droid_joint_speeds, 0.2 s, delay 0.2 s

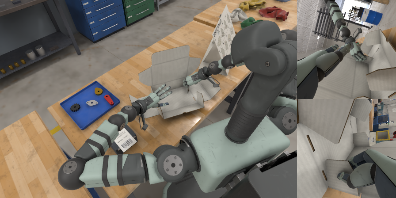R joints 134 32 22 114 -5 -5 -112, 516 -118 48, 49 0 -87, 0 100 0, 0, tips 13 34 103, 18 45 105, 4 42 104, -10 39 101. L joints 122 81 52 137 10 -8 -115, 410 120 131, 47 -43 -77, -10 84 -53, 41, tips 57 -74 72, 28 -123 78, 5 -132 82, -19 -124 78. Torso joints 616. Base. Camera -117 311 814, 62 -17 -76, -34 -94 -7

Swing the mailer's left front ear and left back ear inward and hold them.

[0.00, 0.01, -0.01, 0.01, 0.00, 0.01, -0.01, 1.00, 0.000, 0.000, 0.000, 0.000, 0.000, 0.000, 0.000, 0.000, 0.000, 0.000, 0.000, 0.000, -0.42, -0.21, -0.27, -0.31, -0.43, -0.27, -0.48, 0.49, 0.000, 0.000, 0.000, 0.000, 0.000, 0.000, 0.000, 0.000, 0.000, 0.000, 0.000, 0.000, 0.000, 0.000, 0.000, 0.00]
